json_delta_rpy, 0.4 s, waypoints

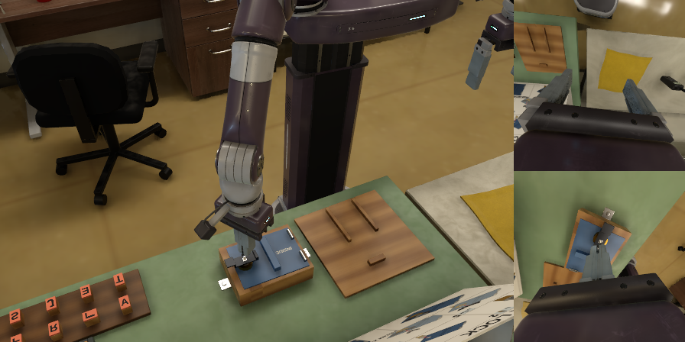R 485 -451 105, -1 2 -100, -77 -63 0, 2. L 410 85 324, 0 0 -100, 0 100 0, 94. Base. Camera 1000 -579 818, -69 20 -70, 30 95 -2

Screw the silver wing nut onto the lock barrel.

{"right": {"position": {"x": 0.4, "y": -5.7, "z": -3.5}, "rotation": {"roll": 0.1, "pitch": 0.1, "yaw": 4.0}, "grip": 0.00}, "left": {"position": {"x": 0.1, "y": 0.2, "z": -0.1}}, "base": {"forward": 0.1, "left": -0.1, "turn_left": 0.0}}
